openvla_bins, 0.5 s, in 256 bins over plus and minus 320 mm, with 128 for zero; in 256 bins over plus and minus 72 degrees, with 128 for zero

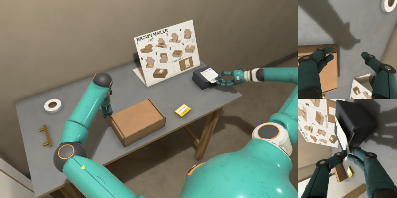R 399 -111 1253, -82 6 57, 43 73 53, 0, tips 0 -7 145, 12 5 146, -12 6 146. L -220 34 1021, -20 42 88, -50 -82 28, 70, tips 0 44 145, 12 -43 146, -12 -43 147. Base. Camera 930, 1 -68 -74

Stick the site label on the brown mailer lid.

111 127 105 125 123 125 0 128 128 128 128 128 128 128 128 128 128 128 128 128 128 128 143 128 128 128 128 128 128 128 128 128 128 128 128
